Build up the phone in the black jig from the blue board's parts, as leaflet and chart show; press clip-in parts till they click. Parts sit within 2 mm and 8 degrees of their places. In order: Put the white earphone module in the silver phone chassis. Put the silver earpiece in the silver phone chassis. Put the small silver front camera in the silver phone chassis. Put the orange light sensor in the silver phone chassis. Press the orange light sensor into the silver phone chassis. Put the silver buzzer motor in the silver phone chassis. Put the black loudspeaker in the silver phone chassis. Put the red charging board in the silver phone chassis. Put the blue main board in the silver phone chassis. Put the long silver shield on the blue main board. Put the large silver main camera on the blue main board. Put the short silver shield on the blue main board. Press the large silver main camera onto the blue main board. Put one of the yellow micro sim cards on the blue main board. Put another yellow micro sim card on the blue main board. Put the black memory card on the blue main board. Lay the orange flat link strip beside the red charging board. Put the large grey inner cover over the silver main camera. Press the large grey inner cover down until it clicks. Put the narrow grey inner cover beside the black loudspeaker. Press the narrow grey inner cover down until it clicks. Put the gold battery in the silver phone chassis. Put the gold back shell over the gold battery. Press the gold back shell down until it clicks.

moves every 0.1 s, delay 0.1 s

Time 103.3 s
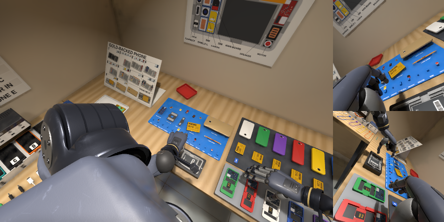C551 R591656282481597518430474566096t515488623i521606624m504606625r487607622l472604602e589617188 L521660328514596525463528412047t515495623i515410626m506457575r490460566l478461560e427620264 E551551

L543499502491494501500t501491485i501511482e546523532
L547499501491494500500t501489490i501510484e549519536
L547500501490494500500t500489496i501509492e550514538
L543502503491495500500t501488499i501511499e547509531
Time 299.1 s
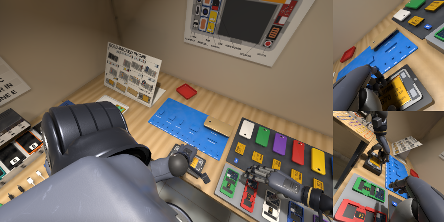C551 R591656282481597518430474566096t515488623i521606624m504606625r487607622l472604602e589617188 L527672313501600502448502415027t516482607i517425608m506457575r491460566l479461560e435626272 E551551

Lt500498499i500502499
Lt500495498i501505498m500500498r500500498l500500499
Lt500498500i500501500m500500499r500499500l499500500
Lt500498500i500503500m500500499r500500499l500500499
Lt500501501i500500501m500500501r500500501l500500501
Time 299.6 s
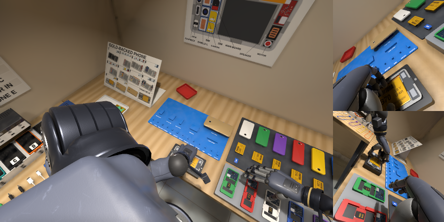C551 R591656282481597518430474566096t515488623i521606624m504606625r487607622l472604602e589617188 L527672313501600502448502415021t516479606i517429607m506457573r490460565l479461559e435626272 E551551

Lt500499500
hold
L500501500i500499500
L500503500
L500505500
L500505500
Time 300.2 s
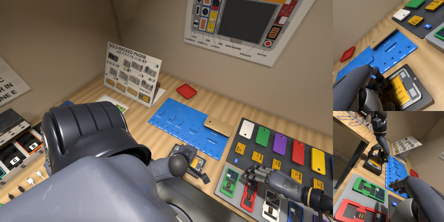C551 R591656282481597518430474566096t515488623i521606624m504606625r487607622l472604602e589617188 L527673313501600502448502415020t516478606i517429608m506457574r490460566l478461560e435626272 E551551

L500504500
hold
L500503500
Lt501500501
L500502500
L500500500i499500501
L500497500
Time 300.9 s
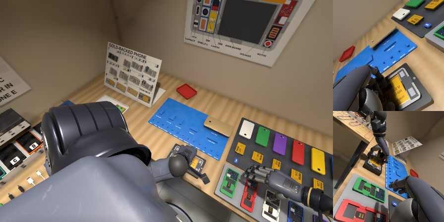C551 R591656282481597518430474566096t515488623i521606624m504606625r487607622l472604602e590617188 L527674313501600502448502415020t516477606i517429607m506457574r490460566l478461560e435626272 E551551

L500492500t501501501
L500490500
Lt500500499
Li500500499
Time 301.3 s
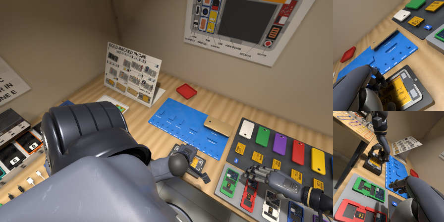C551 R591656282481597518430474566096t515488623i521606624m504606625r487607622l472604602e589617188 L527671313501600502448502415020t517478607i517428608m506457574r490460566l478461560e435626271 E551551

L500500500
hold
L500498500
L500493500
L500487500e500500504
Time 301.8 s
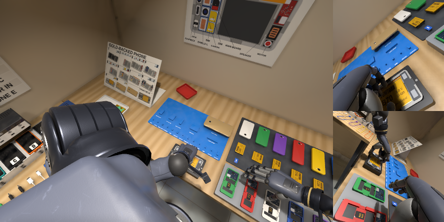C551 R591656282481597518430474566096t515488623i521606624m504606625r487607622l472604602e589617188 L527670313501600502448502415020t517478606i517428607m506457574r490460566l478461560e435626271 E551551

L500483500
L500481500
L500483500
L500487500
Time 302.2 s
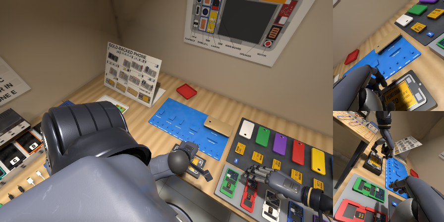C551 R591656282481597518430474566096t515488623i521606624m504606625r487607622l472604602e589617188 L527663313501600502448502415020t517478606i517428607m506457574r490460566l478461560e435626272 E551551

hold
hold
L499500500
hold
Lt500500501i500499501
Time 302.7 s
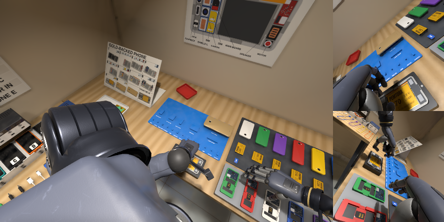C551 R591656282481597518430474566096t515488623i521606624m504606625r487607622l472604602e589617188 L527660313501600502448502415020t517478606i517428607m506457574r490460566l478461560e436626273 E551551

Lt500504507i500494509m500499508
Lt501514516i501482517m499490530
Lt501524517i502472515m499462547
Lt498528509i504477507m500441539
Lt498520501i505487500m501448519
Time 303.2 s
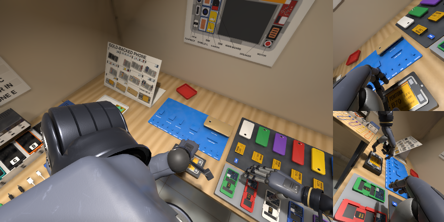C551 R591656282481597518430474566096t515488623i521606624m504606625r487607622l472604602e589617188 L527661313501600502448502415049t518491622i517408625m505446606r490460566l478461560e435626273 E551551

Lt498510499
Lt499504499i503497499m501491499
hold
Lm500499500
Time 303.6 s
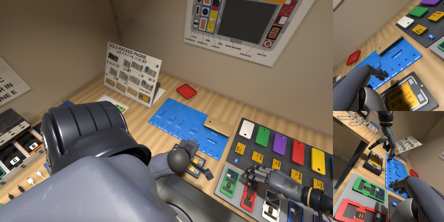C551 R591656282481597518430474566096t515488623i521606624m504606625r487607622l472604602e589617188 L527661313501600502448502415096t516512623i522395625m506395625r490460566l478461560e435626273 E551551

L502500502t500492501i501505500m500506500
L507500508m500506500
L514500515i500505500m500505500
L520500522t500498501
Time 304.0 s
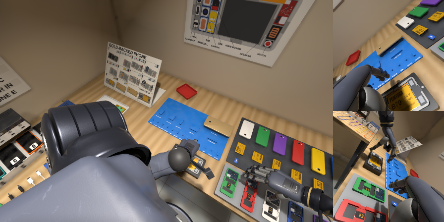C551 R591656282481597518430474566096t515488623i521606624m504606625r487607622l472604602e590617188 L528661314501600502448502415092t515507624i524400625m506399625r490460566l478461560e437627274 E551551

L526500528t500491503i500505502m500505501r500500498l500500498
L532499535t500499500i500501500m500502500r499500500l501500500e536510528
L535499539t500495501i500506501m500505500r500500499l501500499e540507532
L536499541t500486501i500510501m500509500r500500497l501499498e541504531
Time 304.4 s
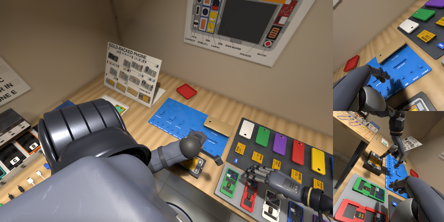C551 R591656282481597518430474566096t515488623i521606624m504606625r487607622l472604602e589617188 L539661326501600502448502415080t515499626i524404626m506403626r490460565l479461559e450631283 E551551

L537500541500500500500t500505499i500499500m500499500r500500501l500500501e542501529
L538500541t500508498i500494499l500500501e542497529
L537499540r500500502e538493532
L534499538e533490532
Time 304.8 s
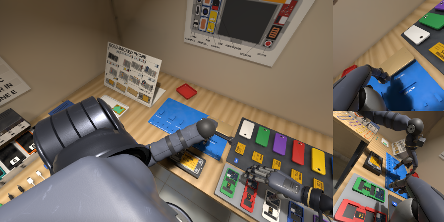C551 R591656282481597518430474566096t515488623i521606624m504606625r487607622l472604602e589617188 L555661343500600501448501415080t515500626i524405626m506404626r490460566l479461559e467631296 E551551

L530500534e527488531
L525500529e524488524
L520501523e521490516
L515503517
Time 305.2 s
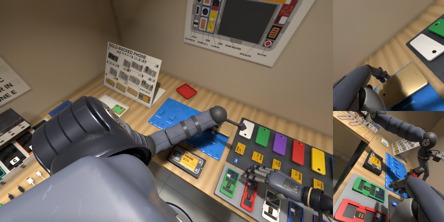C551 R591656282481597518430474567096t515488623i521606624m504606625r487607622l472604602e589617188 L568661358500600501448501415086t515504624i524402625m506403625r490460566l479461559e480627308 E551551

L510503511
L505501505
hold
L500500500500500500500
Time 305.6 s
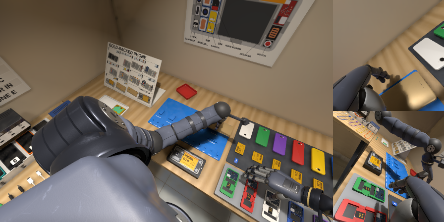C551 R591656282481597518430474566096t515488623i521606624m504606625r487607622l472604602e589617188 L573662364500600501448501415086t515504624i524402625m506403625r490460566l479461559e485624311 E551551

hold
hold
L501509499
L502519498
L502521498
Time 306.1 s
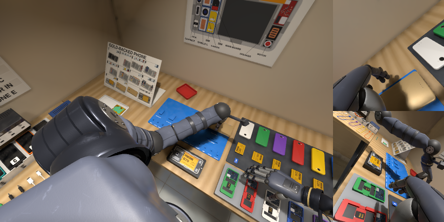C551 R591656282481597518430474566096t515488623i521606624m504606625r487607622l472604602e589617188 L573664363500600501448501415086t515504624i524402625m506402625r490460566l479461559e486624311 E551551

L501516499
L500510500
L500506500
hold
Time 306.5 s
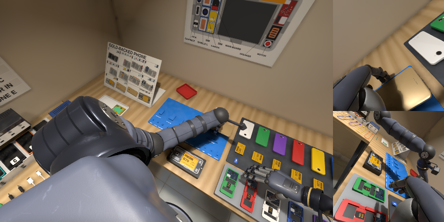C551 R591656282481597518430474566096t515488623i521606624m504606625r487607622l472604602e589617188 L573671363500600501448501415086t515504624i524402625m506402625r490460566l479461559e486625310 E551551

hold
Lt500496500i500504500m500504500
Lt500495500i500505500m500505500
Lt500495500m500505500
Lt500495500i500504500m500505500
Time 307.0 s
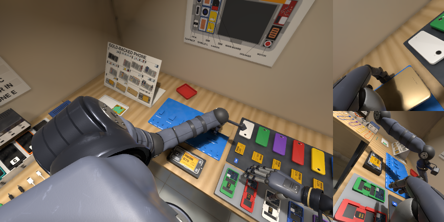C551 R591656282481597518430474566096t515488623i521606624m504606625r487607622l472604602e589617188 L574671363500600501448501415080t515501624i523406626m506406625r490460566l479461559e486625310 E551551

Lt500495500i500505500m500505500
Lt499500500m500500499
Lt500496500i500501500m500501500
Lt500490501i500502501m500503500r500500498l500500498
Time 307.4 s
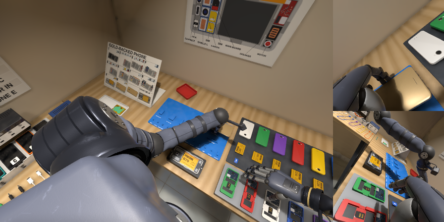C551 R591656282481597518430474566096t515488623i521606624m504606625r487607622l472604602e589617188 L574671363500600501448501415075t515500624i524410625m506409625r490460566l479461559e486625310 E551551

Lt501484501i500504501m500506500r500500497l501500497
Li500506501m500507500r500500497
Li499507500r500500497l501499497
Lt500488500m500508500r500500497
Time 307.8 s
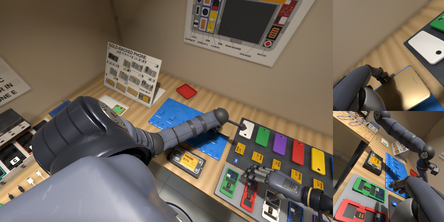C551 R591656282481597518430474566096t515488623i521606624m504606625r487607622l472604602e589617188 L574671363500600501448501415073t515496625i524408626m506408625r490460563l479461557e486625310 E551551

Lr500500497l500500498
L500498500r500500497l500500498
L500496500
L500494500t501486500m500506499r500499497l500499498
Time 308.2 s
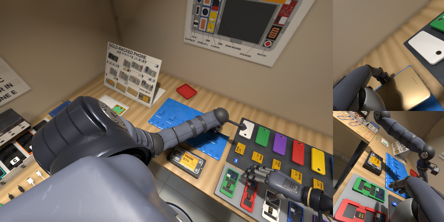C551 R591656282481597518430474566096t515488623i521606624m504606625r487607622l472604602e589617188 L574670363500600501448501415073t515497625i523409626m506409625r490460559l479460554e486625310 E551551

L500493500
hold
Lt500487500r500499499l500499499
hold
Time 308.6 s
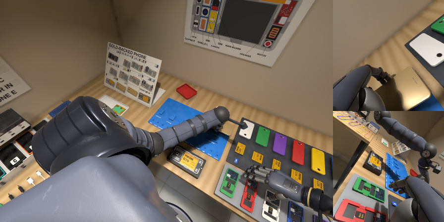C551 R591656282481597518430474566096t515488623i521606624m504606625r487607622l472604602e589617188 L574668363500600501448501415073t515497625i523409625m506409625r490459557l478459552e486625310 E551551

hold
L496495497m500507500r499499499
L491491492
L484492484
L477495477
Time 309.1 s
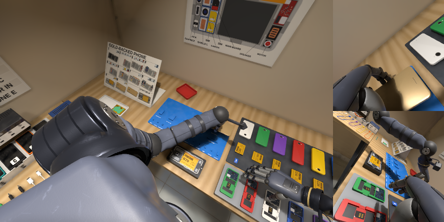C551 R591656282481597518430474566096t515488623i521606624m504606625r487607622l472604602e589617188 L571666361500600501448501415073t515497625i523409625m506409625r490458556l478458551e484626309 E551551

L470497471
L465499466
L462500463e458507481
L461500463
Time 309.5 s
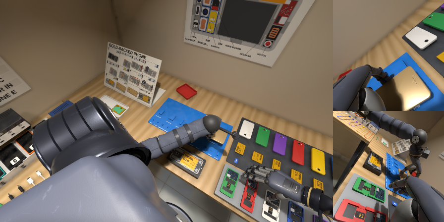C551 R591656282481597518430474566096t515488623i521606624m504606625r487607622l472604602e589617188 L558665348501600502448502415073t515497625i523409625m506409625r490458556l478458551e471630302 E551551

L461500463
L461501462
L462501462
L464501465
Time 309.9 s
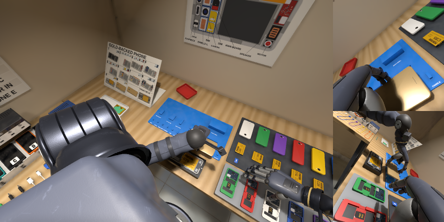C551 R591656282481597518430474566096t515488623i521606624m504606625r487607622l472604602e589617188 L541665332501600502448502415073t515497625i523409625m506409625r490458556l478458551e453630292 E551551

L468501469
L473502473
L478505479e475490487
L483508484
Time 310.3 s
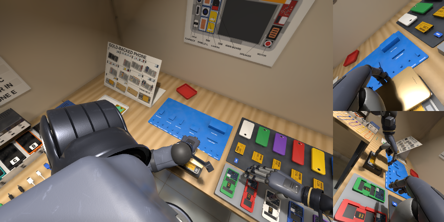C551 R591656282481597518430474566096t515488623i521606624m504606625r487607622l472604602e590617188 L528665319501600501448502415073t515497625i523409625m506409625r490458556l478458551e437627281 E551551

L490509490
L495510495
hold
L500502499
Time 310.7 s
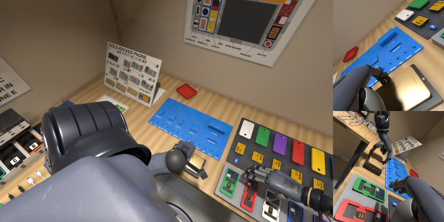C551 R591656282481597518430474566096t515488623i521606624m504606625r487607622l472604602e589617188 L524669315500600501448501415073t515497625i523409625m506409625r490458556l478458551e432624278 E551551

hold
L500500500
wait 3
L500500501500501500500
hold
hold
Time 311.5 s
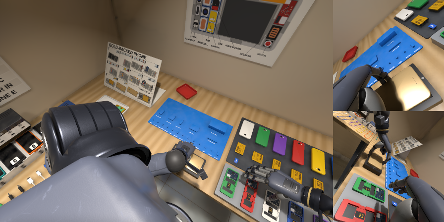C551 R591656282481597518430474566096t515488623i521606624m504606625r487607622l472604602e589617188 L525669315500600501447501415073t515497625i523409625m506409625r490458556l478458551e431624278 E551551

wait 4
L500501499
L500502499
hold
hold
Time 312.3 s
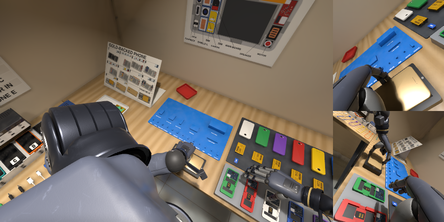C551 R591656282481597518430474566096t515488623i521606624m504606625r487607622l472604602e589617188 L525670315500600501447501415073t515497625i523409625m506409625r490458556l478458551e431624278 E551551

hold
hold
hold
hold
Lt500493500i500503500m500503500
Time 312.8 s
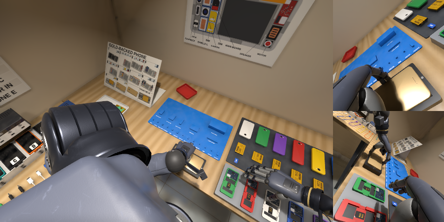C551 R591656282481597518430474566096t515488623i521606624m504606625r487607622l472604602e589617188 L525670315500600501447501415073t515497625i523409625m506409625r490458556l478458551e431624278 E551551

Lt501500500i500501500m500501500
Lt500501500i500498500m500498500
Lt500502500i500497500m500497500
Lt500502500i500497500m500497500
Lt500502500
Lm500498500r500500503l500501502
